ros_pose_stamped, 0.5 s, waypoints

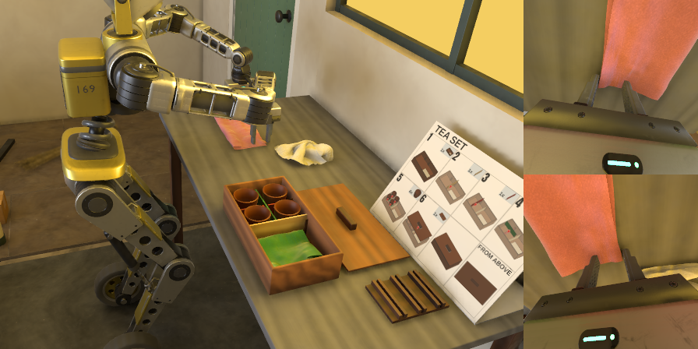R 462 26 19, 0 0 -100, 100 3 0, 42. L 454 247 20, 0 0 -100, -100 -3 0, 42. Base. Camera -58 -1337 803, 31 79 -53, 94 -32 7
right_pose: {position: {x: 0.4622, y: 0.0260, z: 0.0191}, orientation: {x: -0.697, y: -0.717, z: -0.001, w: 0.002}}
right_gripper: {position: 0.0423}
left_pose: {position: {x: 0.4543, y: 0.2470, z: 0.0201}, orientation: {x: -0.717, y: 0.697, z: 0.002, w: 0.001}}
left_gripper: {position: 0.0419}
base: {forward: 0.0000, left: 0.0000, turn_left: 0.000}

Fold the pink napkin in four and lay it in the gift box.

right_pose: {position: {x: 0.4932, y: 0.0269, z: 0.0256}, orientation: {x: -0.697, y: -0.718, z: 0.002, w: -0.001}}
left_pose: {position: {x: 0.4857, y: 0.2485, z: 0.0256}, orientation: {x: -0.717, y: 0.697, z: 0.002, w: 0.001}}
